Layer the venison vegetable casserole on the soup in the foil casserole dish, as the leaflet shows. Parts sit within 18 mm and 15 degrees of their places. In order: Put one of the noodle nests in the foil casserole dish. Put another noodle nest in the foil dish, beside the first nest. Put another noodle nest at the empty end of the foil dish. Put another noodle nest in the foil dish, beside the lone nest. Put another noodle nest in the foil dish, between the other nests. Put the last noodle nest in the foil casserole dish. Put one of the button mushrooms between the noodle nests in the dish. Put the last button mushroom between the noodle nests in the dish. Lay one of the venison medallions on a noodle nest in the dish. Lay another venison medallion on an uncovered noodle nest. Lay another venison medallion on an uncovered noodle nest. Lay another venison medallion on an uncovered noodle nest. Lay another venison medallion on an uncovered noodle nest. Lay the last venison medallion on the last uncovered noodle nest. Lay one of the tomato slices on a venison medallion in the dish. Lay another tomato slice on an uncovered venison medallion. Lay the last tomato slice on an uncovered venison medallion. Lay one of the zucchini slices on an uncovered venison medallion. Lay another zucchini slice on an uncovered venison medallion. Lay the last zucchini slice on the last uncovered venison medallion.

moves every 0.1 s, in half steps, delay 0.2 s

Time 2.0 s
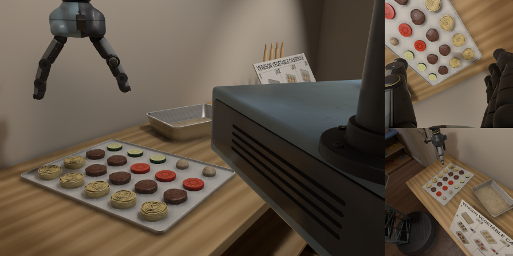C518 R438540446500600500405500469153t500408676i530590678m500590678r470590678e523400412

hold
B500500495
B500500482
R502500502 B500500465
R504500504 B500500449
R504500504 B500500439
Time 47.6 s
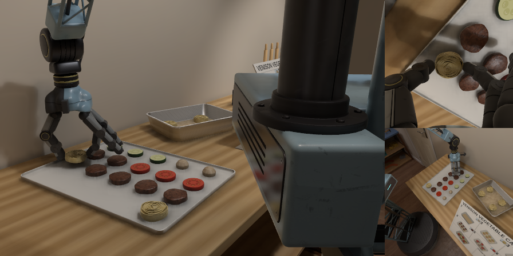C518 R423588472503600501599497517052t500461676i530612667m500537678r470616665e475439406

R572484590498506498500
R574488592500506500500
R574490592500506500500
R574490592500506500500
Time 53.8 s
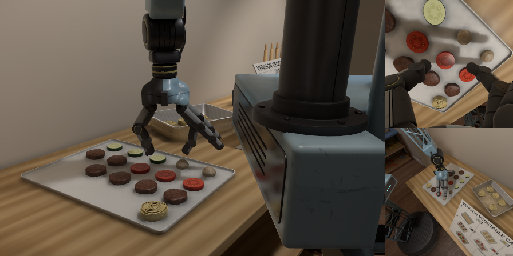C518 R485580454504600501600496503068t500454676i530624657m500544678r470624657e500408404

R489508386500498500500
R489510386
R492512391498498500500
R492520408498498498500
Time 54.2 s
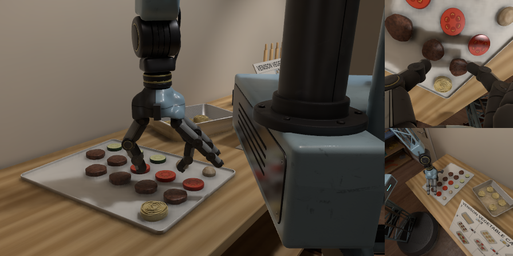C518 R482581430503600501600497504068t500454676i530624657m500544678r470624657e498404393

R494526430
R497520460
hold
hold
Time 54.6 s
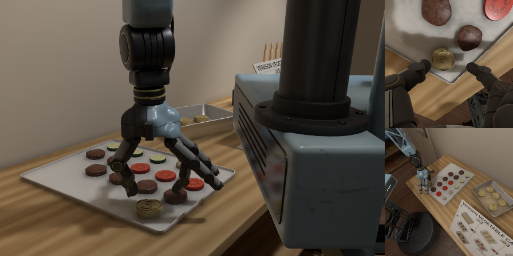C518 R481584413504600501600496505068t500454676i530624657m500544678r470624657e493404385

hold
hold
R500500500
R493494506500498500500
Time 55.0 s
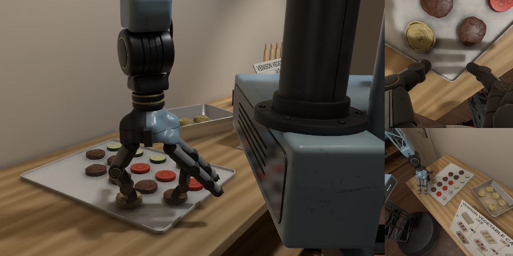C518 R481586409504600500600496505068t500454676i530624657m500544678r470624657e493405385

R477482515500494500500
R456478530500492500500
R436486545500490500500e487510495
R435504549500490500500e477524509
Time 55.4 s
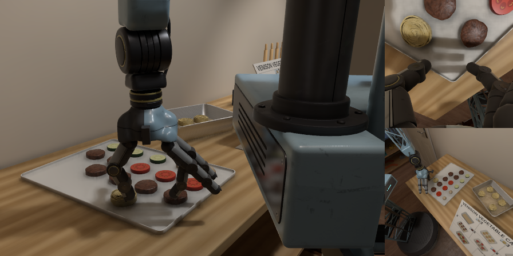C518 R479585411504600500600496507068t500454676i530624657m500544678r470624657e493404384

R446520541500490500500
R466522524
R484512510500496502500
hold
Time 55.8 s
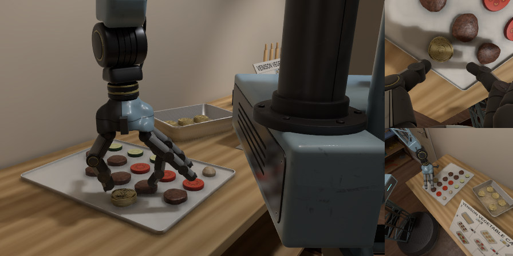C518 R467585420504600500599496514068t500454676i530624657m500544678r470624657e488408384

hold
hold
R497486505
R494476508
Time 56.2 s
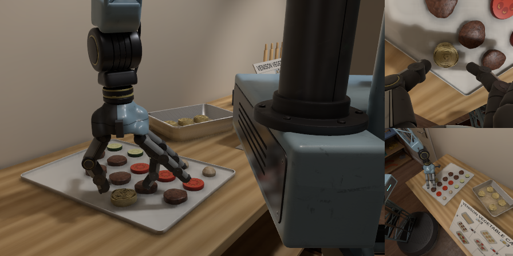C518 R465586421504600500599496516068t500454676i530624657m500544678r470624657e487410386

R492490510
R492516508
R495522507
hold
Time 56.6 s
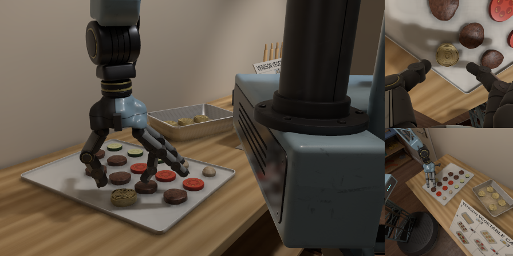C518 R463584422503600500599497516068t500454676i530624657m500544678r470624657e488408384

hold
R500498500
hold
hold
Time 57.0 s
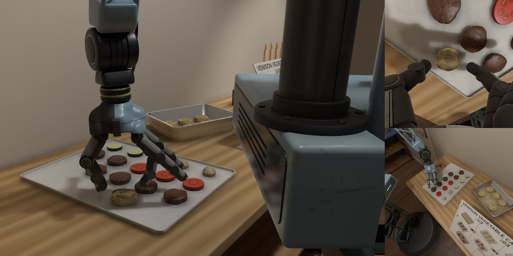C518 R463586423503600500599497516068t500454676i530624657m500544678r470624657e487411386

R500518500t500504500m500497500
R498534500t500507500m500493500
R498538500t500510500m500490500
R500524500t500502500m500498500
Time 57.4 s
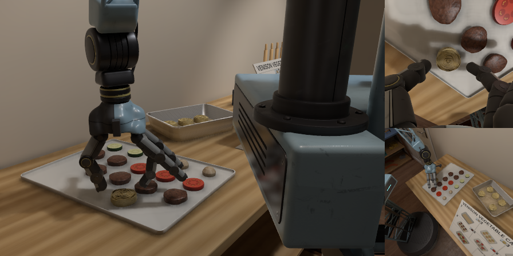C518 R463587423503600500599497516068t500454676i530624657m500544678r470624657e486411387

R504510499t500503499i500497503m500496499r500498502
R502504500i500494505r500496504
Rt500503500i500493506m500496500r500495504
Rt500503500i500493506r500496504
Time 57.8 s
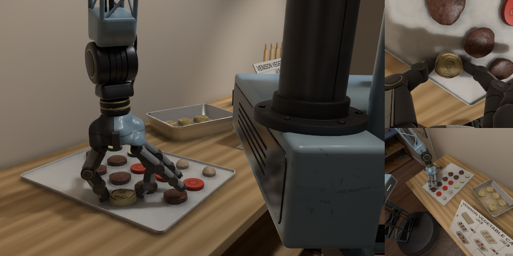C518 R462593423504600500599496516055t500460676i530624657m500538678r470624657e484416389

Ri500494505r500496503
R502496500i500496503m500496500r500495504
R502488500i500499500m500496499
R503466503500498500500i500500499r500497502
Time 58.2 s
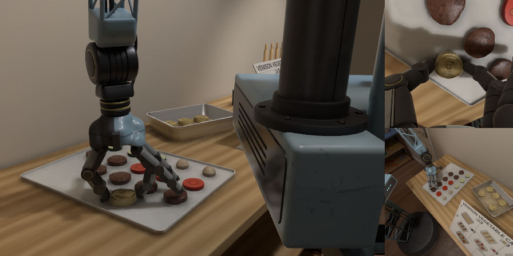C518 R462593423503600500599497516053t500461676i530616664m500537678r470619662e484416389

R505444513500494500500i500498501
R513432540500486500500
R526438568500478500500r500498501
R533458593500474500500
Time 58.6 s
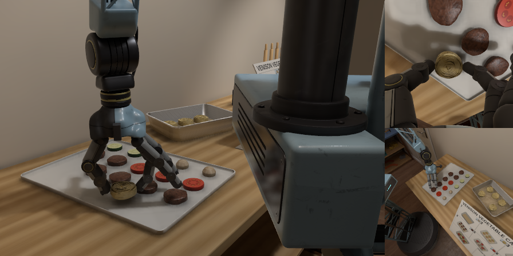C518 R463587424503600500598497518052t500461676i530613665m500537678r470614666e487411387

R537476600500474500500
R538490604500474498500
R538494604502474498500
R540496604502474500500
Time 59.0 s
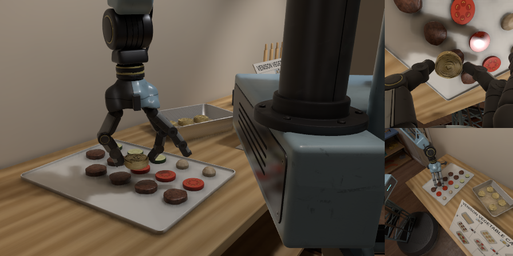C518 R469578440503600501594497534052t500461676i530612667m500537678r470612667e496406394

R540496604500474500500
R538496606500474500500
R538496606502474500500
R537496602502474502500
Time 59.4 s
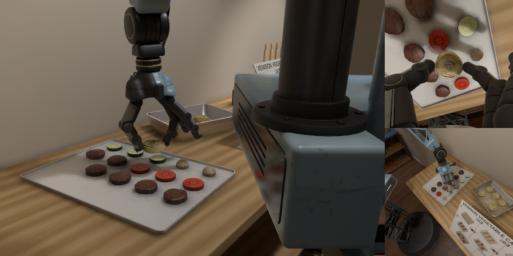C518 R476577462503600502586496551052t500461676i530612667m500537678r470612667e503408408

R538496604500474502500
R540496606500474500500
R540496604500474500500
R537496602502474500500
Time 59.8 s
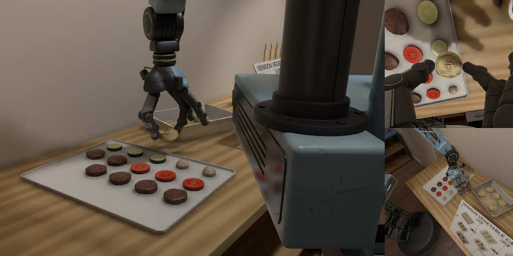C518 R484576483503600502575496567052t500461676i530612667m500537678r470612667e510412421

R540496604502474500500
R538498604502474502500
R538496606500474502500
R540496604500474500500
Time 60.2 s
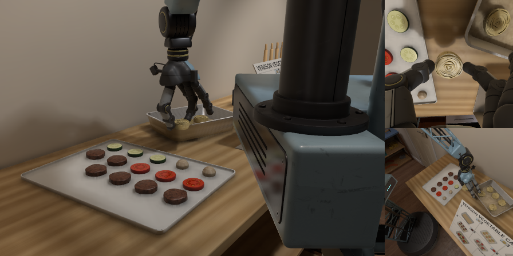C518 R492575505503600503561496579052t500461676i530612667m500537678r470612667e518418433

R540496604502474500500e550540557
R538498604502474502500e549544555
R539498602502474502500e545550553
R534508587502478500500
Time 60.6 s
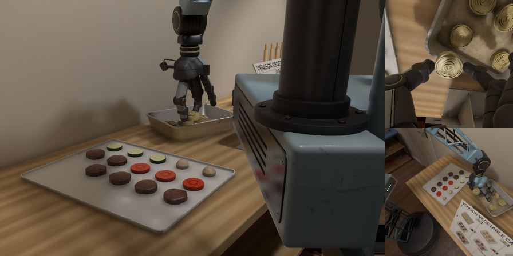C518 R499575526502600503544496590052t500461676i530612667m500537678r470612667e528426445

R524512568502484500500
R513510538502490502500
R505504515
hold
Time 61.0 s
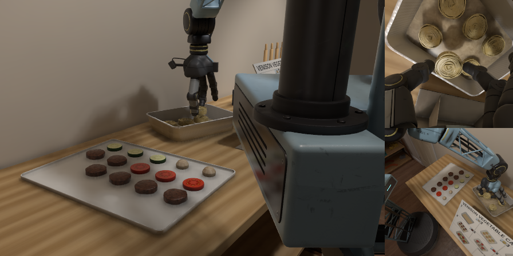C518 R506576544502600504530496595052t500461676i530612667m500537678r470612667e535436455

hold
R500526498
R502552498
R502568498
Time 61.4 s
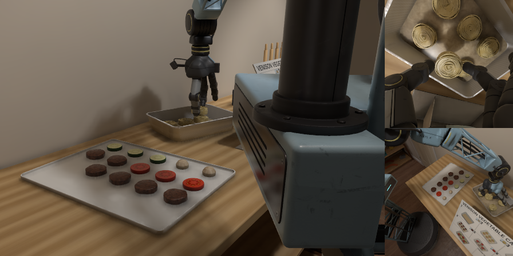C518 R506576546501600505528495596052t500461676i530612667m500537678r470612667e536438456

R500560500
R502542498500500500500
R500526500
hold
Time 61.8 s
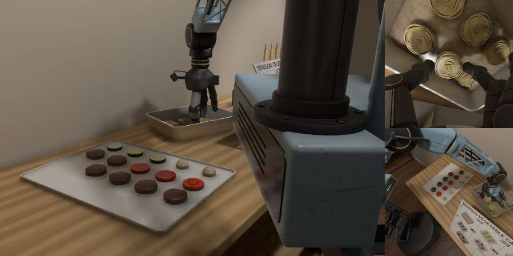C518 R507588546501600504528496596052t500461676i530612667m500537678r470612667e535445459

R500504500
hold
hold
R500500500m500497500
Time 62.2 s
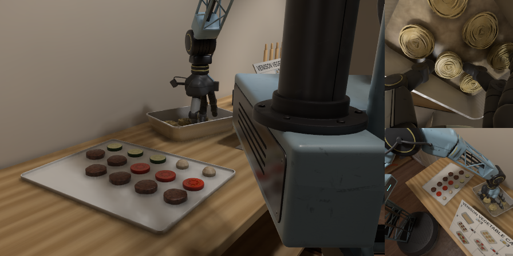C518 R507592546501600504528496596052t500461676i530612667m500537678r470612667e534447460

R500502500t500501500m500499500
Rt500499500m500501500
hold
R502494500t500499500m500501500
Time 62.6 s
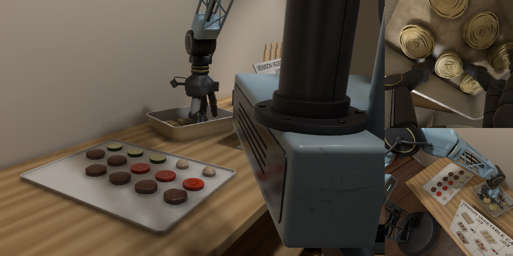C518 R507592546501600504528496596053t500461676i530612667m500537678r470612667e534447460

R502486500t500498500m500501500
R500464500t500497500m500502500
R500440498500502500500t500502500i500513490m500498500r500513490
R498418484500508500500t500505500m500495500
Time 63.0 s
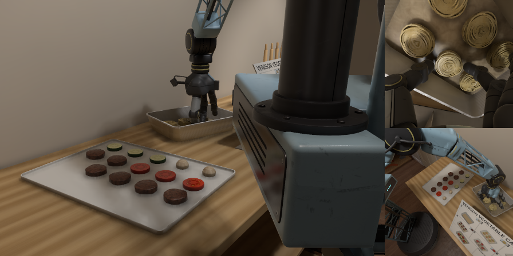C518 R507590546501600504528496596056t500460676i530612667m500538678r470612667e535446459

R496414464498514500500
R487436433498522500500t500501500m500498500
R481468406496526499500t500503499i500497503m500496499r500497503
R479498390496528499500t500501500i500501500m500499500r500501500
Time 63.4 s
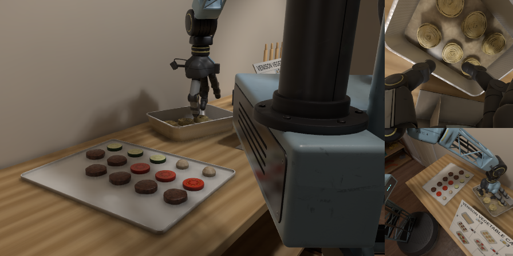C518 R506574541501600505535496594049t500463676i530624657m500535678r470624657e535435454

R481510389498528500500t500503499i500497502m500496499r500497502
R484518391498530500500t500501500i500501499m500500501r500501499
R482518391496530501500t500502500i500501499m500497500r500501499
R479520390496528501500t500500501i500505496m500501501r500505496
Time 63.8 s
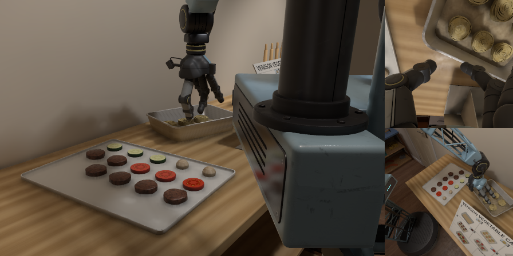C518 R502574520501600503553496585044t500465675i530621661m500532677r470621661e529422443

R482518391498528500500i500505496m500501500r500505496
R482520391498528500500i500503497r500503497
R482520391498528500500
R482522391496528501500i500502498r500502498
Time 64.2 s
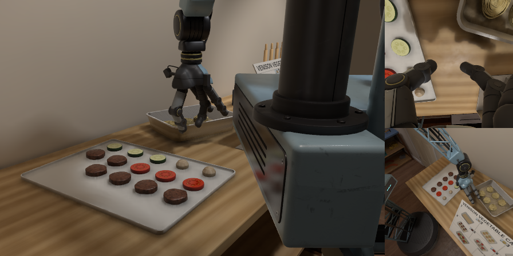C518 R499578497501600502569498572045t500465676i530624657m500532678r470624657e523415434

R483522395498528502500
R486530411498524500500
R489534433498520500500
R494524464
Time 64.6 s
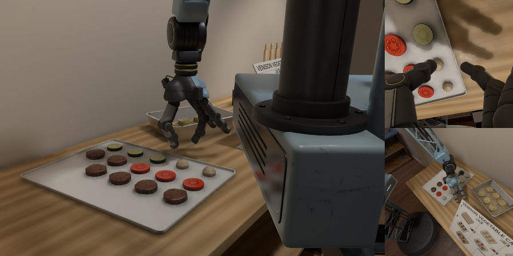C518 R495582478500600501581499559045t500465676i530623659m500533678r470623659e516411425

hold
hold
R500500500
R498504498
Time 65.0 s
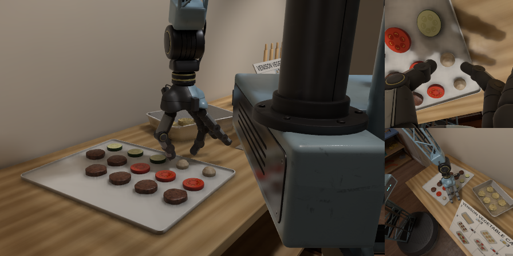C518 R494586469500600500586500551045t500465676i530623658m500533678r470623658e513412423

R499520496
R499536494
R499538494
R500528498
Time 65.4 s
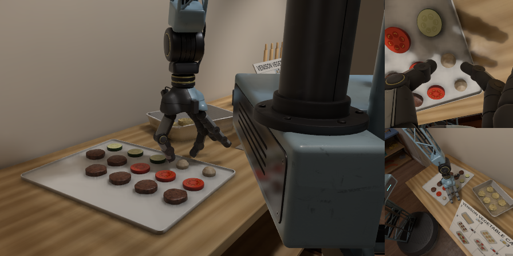C518 R494589468500600500586500551045t500465676i530623658m500533678r470623658e512413424

hold
hold
R500502500500502500500
hold
